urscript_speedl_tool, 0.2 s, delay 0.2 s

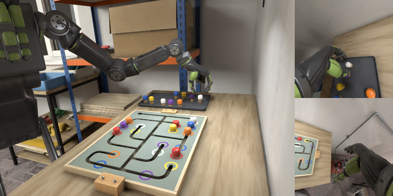R -235 17 369, 0 100 0, 63 0 -78, 96, tips 15 -12 123, 21 106 124, 4 106 125, -13 107 122, -28 104 102. L 216 269 883, -1 100 0, -100 -1 -10, 39, tips 15 -20 124, 24 -74 125, 6 -74 125, -10 -40 66, -21 -39 60. Base. Camera 329, -2 31 95, 100 8 0

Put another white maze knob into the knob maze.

speedl(in_tool([0.000, 0.000, 0.000, 0.00, 0.00, 0.00]), a=5) # right
rq_move(0) # right
set_thumb([0.000, 0.000, 0.000]) # right
set_index([0.000, 0.000, 0.000]) # right
set_middle([0.000, 0.000, 0.000]) # right
set_ring([0.000, 0.000, 0.000]) # right
set_little([0.000, 0.000, 0.000]) # right
speedl(in_tool([0.000, 0.000, 0.060, 0.00, 0.00, 0.00]), a=5) # left
rq_move(184) # left
set_thumb([-0.001, -0.037, 0.000]) # left
set_index([0.000, 0.045, 0.000]) # left
set_middle([0.000, 0.045, 0.000]) # left
set_ring([0.000, 0.000, 0.000]) # left
set_little([0.000, 0.000, 0.000]) # left
set_base([0.000, 0.000, 0.00])
